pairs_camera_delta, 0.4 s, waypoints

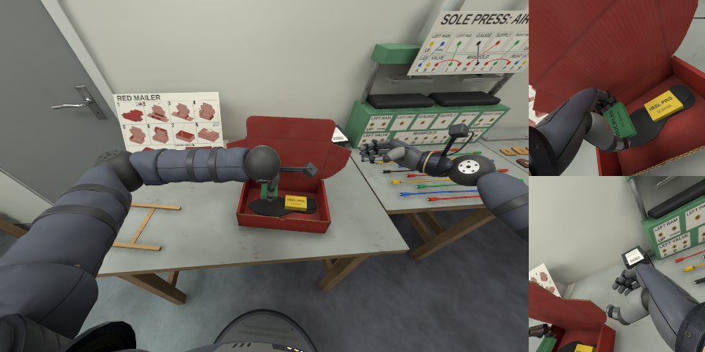R 318 -68 555, -88 13 46, 26 -67 69, 32, tips 15 24 124, 21 70 126, 4 70 126, -13 71 122, -27 73 109. L 21 39 565, 0 70 72, -9 71 -70, 64, tips 15 -8 125, 21 -87 126, 4 -87 125, -13 -87 122, -28 -83 109. Base. Head 6 46. Camera 544, 0 -70 -72

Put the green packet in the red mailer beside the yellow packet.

R: position x=-1 y=+0 z=+0 rotation rx=+0.2 ry=+0.4 rz=-0.6 grip=-1 thumb thumb_x=+0 thumb_y=+0 thumb_z=+0 middle middle_x=+0 middle_y=-1 middle_z=+0 ring ring_x=+0 ring_y=+0 ring_z=+0 little little_x=+0 little_y=+0 little_z=+0 | L: position x=+0 y=+44 z=+40 rotation rx=+0.0 ry=+4.6 rz=+4.8 grip=-14 thumb thumb_x=+0 thumb_y=-29 thumb_z=-4 index index_x=+0 index_y=+15 index_z=-1 middle middle_x=+0 middle_y=+11 middle_z=-1 ring ring_x=+0 ring_y=+4 ring_z=+0 little little_x=+0 little_y=+0 little_z=+0 | base forward=+0 left=+0 turn_left=+0.0
